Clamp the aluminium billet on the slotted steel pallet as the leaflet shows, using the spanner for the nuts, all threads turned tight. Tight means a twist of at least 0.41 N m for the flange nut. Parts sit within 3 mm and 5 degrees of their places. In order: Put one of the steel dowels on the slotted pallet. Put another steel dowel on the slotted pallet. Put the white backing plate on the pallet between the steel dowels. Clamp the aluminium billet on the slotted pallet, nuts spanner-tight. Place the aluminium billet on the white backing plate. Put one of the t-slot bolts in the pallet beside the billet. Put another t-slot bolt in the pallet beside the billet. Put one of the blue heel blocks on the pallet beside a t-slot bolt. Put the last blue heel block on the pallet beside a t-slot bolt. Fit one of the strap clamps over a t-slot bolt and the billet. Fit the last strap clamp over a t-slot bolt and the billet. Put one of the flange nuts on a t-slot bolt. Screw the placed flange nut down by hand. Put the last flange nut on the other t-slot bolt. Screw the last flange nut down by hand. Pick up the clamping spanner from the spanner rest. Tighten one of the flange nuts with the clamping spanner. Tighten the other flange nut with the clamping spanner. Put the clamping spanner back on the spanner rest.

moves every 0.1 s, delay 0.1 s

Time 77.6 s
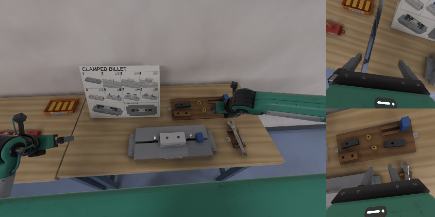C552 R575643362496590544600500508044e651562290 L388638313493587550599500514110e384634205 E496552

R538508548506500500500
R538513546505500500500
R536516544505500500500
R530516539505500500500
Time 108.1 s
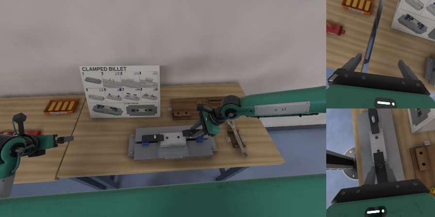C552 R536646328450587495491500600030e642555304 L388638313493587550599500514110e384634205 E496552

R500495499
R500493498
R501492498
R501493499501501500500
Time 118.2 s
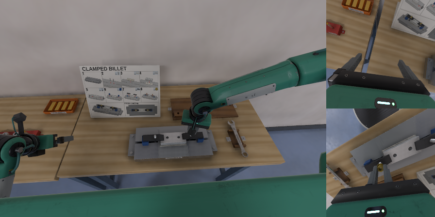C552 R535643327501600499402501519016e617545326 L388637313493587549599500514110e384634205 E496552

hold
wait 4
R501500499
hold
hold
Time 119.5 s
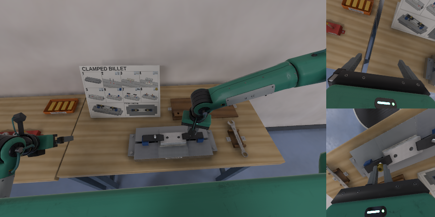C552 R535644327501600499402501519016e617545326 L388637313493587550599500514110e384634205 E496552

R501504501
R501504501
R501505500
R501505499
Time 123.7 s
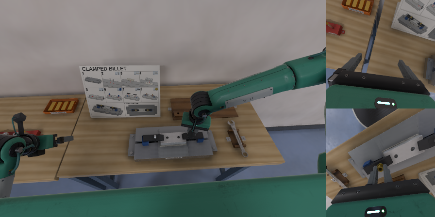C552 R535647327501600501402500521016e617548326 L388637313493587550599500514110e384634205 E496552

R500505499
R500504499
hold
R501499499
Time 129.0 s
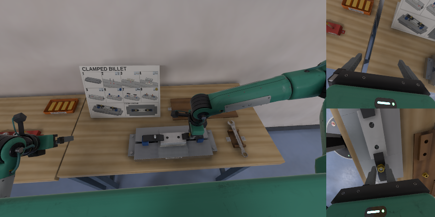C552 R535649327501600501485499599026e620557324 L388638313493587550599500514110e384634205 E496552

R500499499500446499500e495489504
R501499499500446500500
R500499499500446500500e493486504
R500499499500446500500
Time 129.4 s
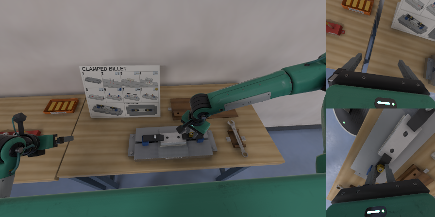C552 R535649327501600501416500555026e618552326 L388637313493587550599500514110e384634205 E496552

R500499499500448499500
R501499499500458499500
R500499499500469500486
R500499500500483500500
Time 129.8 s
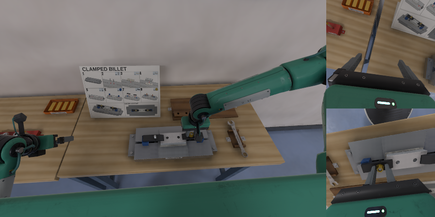C552 R535649327501600501401501483026e616548327 L388638313493587550599500514110e385634205 E496552

hold
hold
R500499499500503500500
R500499499500515500500
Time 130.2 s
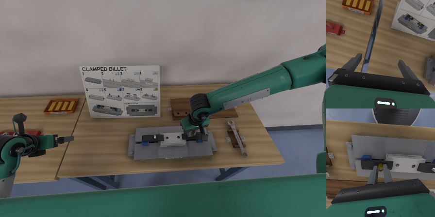C552 R535649328501600501405501468017e615547327 L388638313493587550599500514110e385634205 E496552

R500499499500529501500e501503499
R500499498500541501500
R500499498500550500500
R500500499500555500500
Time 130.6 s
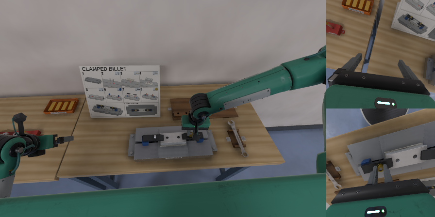C552 R534648327501600501402501518017e616550327 L388637313493587550599500514110e384634205 E496552

R500500499500556501500e505511497
R500500499500556501500
R500500498500555501500
R500500499501555500500
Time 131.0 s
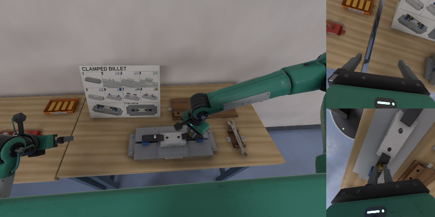C552 R534648328501600500440501580017e618554326 L388637313493587550599500514110e384634205 E496552

R500500499500555500500e502511498
R500500498500555501500
R500500498500556501500
R500500498500556500500e504511497
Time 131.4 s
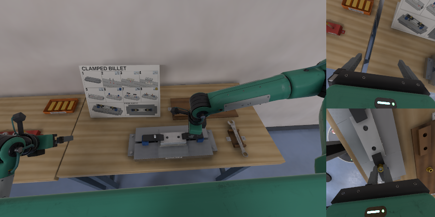C552 R534648327501600501530499595017e621560323 L388637313493587550599500514110e384634205 E496552

R500500498500555500500
R500500498500555500500
R500500498500556501500e503512496
R500500498500556501500
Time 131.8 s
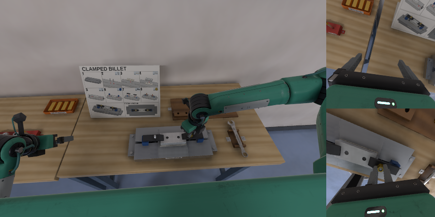C552 R534648327501600501592499540017e623566322 L388637313493587549599500514110e384634205 E496552

R500500498500555500500e502511497
R500500499500555500500
R500500499500553501500
R500500498500544501500e501508497
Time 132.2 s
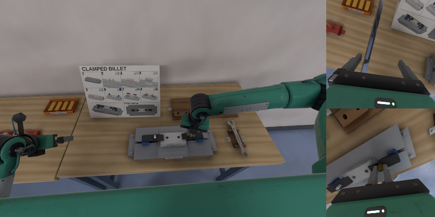C552 R534648327501600501594499467017e624570321 L388637313493587550599500514110e384634205 E496552

R500500498500531500500
R500500499500516500500
R500500499500505500510
R500500499500501500500
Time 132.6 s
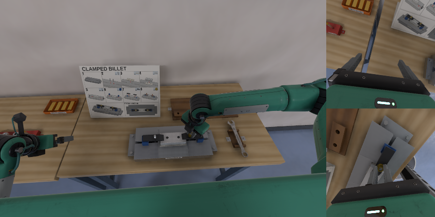C552 R534648327501600501568500426017e624572319 L388637313493587550599500514110e384634205 E496552

hold
R500499499
hold
hold
hold
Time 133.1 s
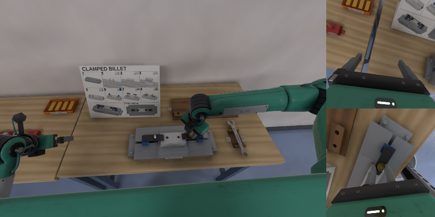C552 R534649327501600501567500426027e624573320 L388637313493587550599500514110e384634205 E496552

hold
R501499499499486500500
R501499499499471500500
R500500499499459501500e498492503
R500500499500450501500
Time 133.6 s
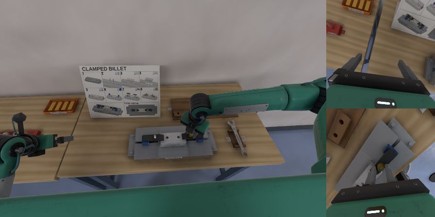C552 R534649327501600500586499449027e624572320 L388637313493587550599500514110e384634205 E496552

R500499500500446500500e497488505
R500499499500446500500
R500499499500446500500e497487505
R501499499500446501500
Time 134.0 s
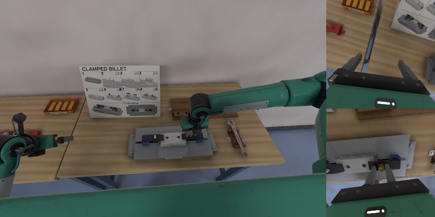C552 R534649327501600500593499538027e622565322 L388637313493587550599500514110e384634205 E496552

R501499499500446501500
R501499499500446500500e497488504
R500499499500446500500
R500499500500446500500e496489504
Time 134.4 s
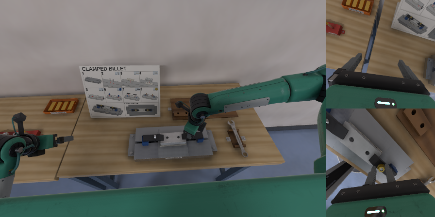C552 R534649327501600500544500590027e621562323 L388637313493587550599500514110e384634205 E496552

R500499499500446501500
R500499499500446501500e495487504
R501500499500446500500
R501499500500445500500
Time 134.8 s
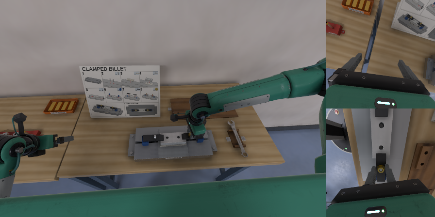C552 R534649327501600500463501593027e620557325 L388637313493587550599500514110e384634205 E496552

R500499499500446500500e496490503
R501499499500446500500
R500499499500446501500e494489503
R500499499500448501500
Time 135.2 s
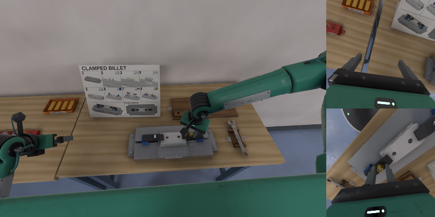C552 R534648327501600500403501526027e617551326 L388637313493587550599500514110e384634205 E496552

R501499499500457500500
R501499499500469500486e496493502
R500499499500484500500
hold
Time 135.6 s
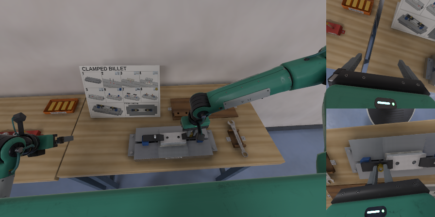C552 R534648327501600499402500479017e616548327 L388637313493587550599500514110e384634205 E496552

hold
R500499499500502500500
R500499499500514500500
R500500499500528500500
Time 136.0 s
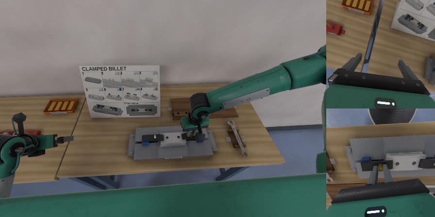C552 R534648327501600499401501486017e616549327 L388637313493587550599500514110e384634205 E496552

R500500499500542500500
R500500499500551500500e504509498
R500500499500555500500
R500500499501556500500
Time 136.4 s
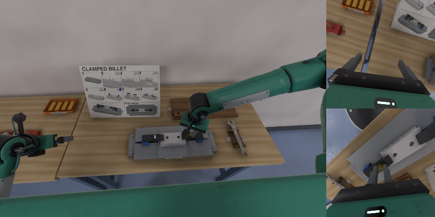C552 R534648328501600499411501546017e617551327 L388637313493587550599500514110e384634205 E496552

R500500499501555500500e506510497
R500500499500555501500
R500500499500555500500
R500500499500555500500e505510497
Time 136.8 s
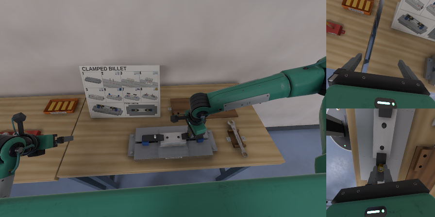C552 R534648328501600500477500597017e619556325 L388637313493587550599500514110e384634205 E496552

R500500498500556500500
R500500498500556500500
R500500499500555500500e504510497
R500500499500555500500
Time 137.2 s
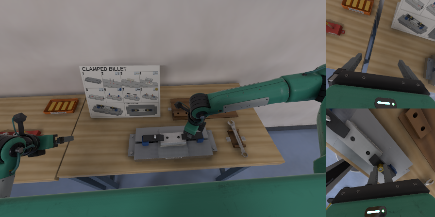C552 R534649328501600500566500575017e621563323 L388637313493587550599500514110e384634205 E496552

R500500498500555500500
R500500498500555500500
R500500498500556500500e503509497
R500500499500556500500
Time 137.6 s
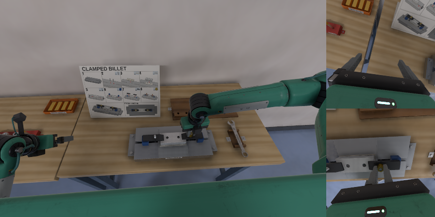C552 R534649327501600500599499511017e623567322 L388637313493587550599500514110e384634205 E496552

R500500499500555500500
R500500499500553500500
R500500498500544500500e502509497
R500500498500532500500
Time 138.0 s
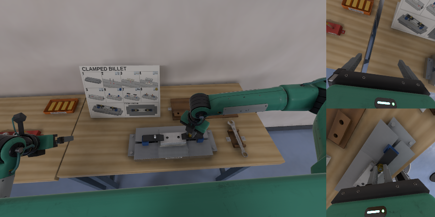C552 R534649328501600500572499430017e624573320 L388637313493587550599500514110e384634205 E496552

R500500499500517500500
R500500499500505500510
R500500499500500500509
hold
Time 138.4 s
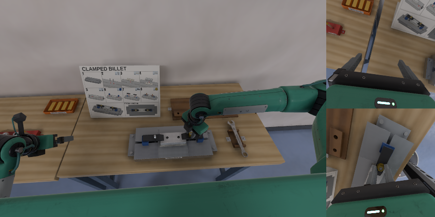C552 R534649328501600500560499420027e624574319 L388637313493587550599500514110e384634205 E496552

hold
R501499499
hold
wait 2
R500499499500486501500
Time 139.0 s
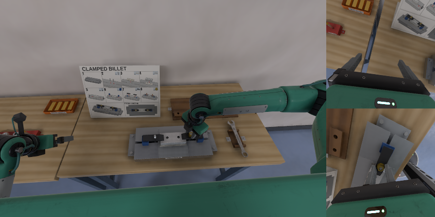C552 R534649328501600500561499420026e624574319 L388637313493587550599500514110e384634205 E496552

R500499499500471501500e501492502
R501499499500459501500
R500499499500450500500
R500499499500447500500e497488505
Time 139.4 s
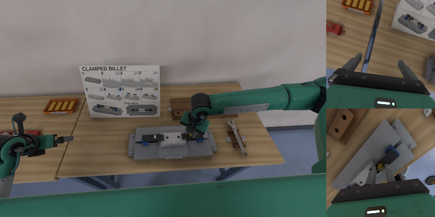C552 R534649327500600500591500458026e624571320 L388637313493587550599500514110e384634205 E496552

R500500499500446501500
R500499500501446501500e497488504
R501499499501446500500
R501499499501446500500
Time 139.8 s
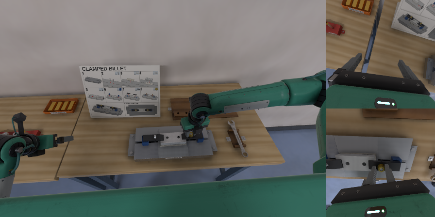C552 R534649328500600500592500539026e623566322 L388637313493587550599500514110e384634205 E496552

R500499499500446500500e497489504
R500499499500446500500
R500499499500446500500e494487505
R501499499500446501500
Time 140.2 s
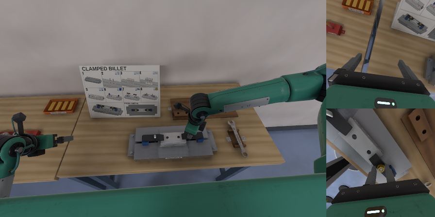C552 R534649327500600500534500594026e621561323 L388637313493587550599500514110e384634205 E496552

R501499499500446501500
R501500499500446500500e496488504
R500499499501446500500
R500499499501446500500
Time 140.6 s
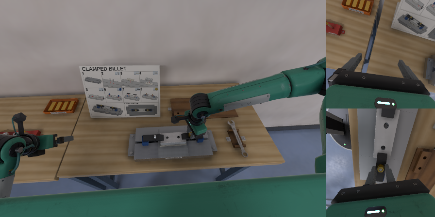C552 R534649327500600500444500583026e619555325 L388637313493587550599500514110e384634205 E496552

R501499499500446500500e493487504
R500499499500446500500
R500499500500448500500
R501500499500457500500
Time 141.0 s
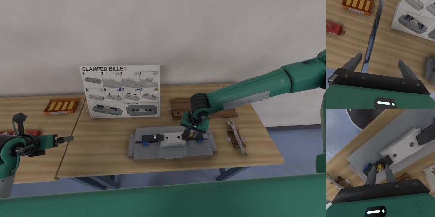C552 R534649328500600500401500516026e617551327 L388637313493587550599500514110e385634205 E496552

R501500499500469500487e497493502
R500499499500484500500
R500499499
hold
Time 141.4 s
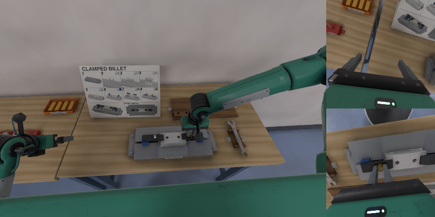C552 R534649327501600499401501487017e615549327 L388637313493587550599500514110e384634205 E496552

R500499499500502501500
R500499499500514501500
R500499499500528500500
R500499499500541500500
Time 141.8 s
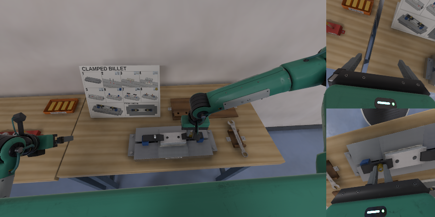C552 R534649328500600499400500502017e616549327 L388637313493587550599500514110e384634205 E496552

R500499499500550500500e506510497
R500499499500553500500
R500499498500554500500e505508498
R500499499500554500500
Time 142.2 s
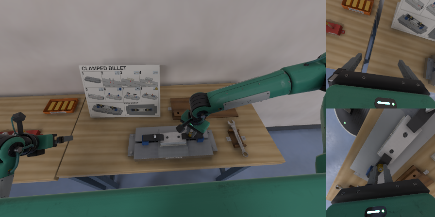C552 R534648328501600500429501570017e618553326 L388637313493587550599500514110e384634205 E496552

R500499499500554500500
R500499499500555500500
R500499499500555500500e504510497
R500500499500554500500
